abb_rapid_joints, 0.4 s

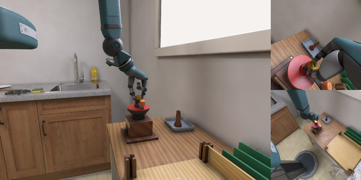R joints -5 53 123 -34 0, 522 58 1032, 0 0 -100, 100 9 0, 13, tips 15 27 124, 15 64 125, 6 45 63. Torso joints 936. Base. Camera 271 -562 1189, 35 92 -19, 93 -36 -1
MoveAbsJ [-5.3,53.4,123.4,-33.8,0.0], vmax, fine, tool0;
g_MoveTo 12.7;
Set_thumb [14.6,26.8,124.2];
Set_index [15.4,64.0,125.4];
Set_middle [6.5,45.0,62.8];
Set_torso [936.1];
Set_base [0.0,0.0,0.0];

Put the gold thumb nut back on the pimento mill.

MoveAbsJ [-5.2,53.5,123.3,-33.8,0.0], vmax, fine, tool0;
g_MoveTo 16.7;
Set_thumb [14.6,23.4,124.5];
Set_index [15.5,67.6,125.8];
Set_middle [6.4,45.1,62.8];
Set_base [-0.1,0.0,0.0];
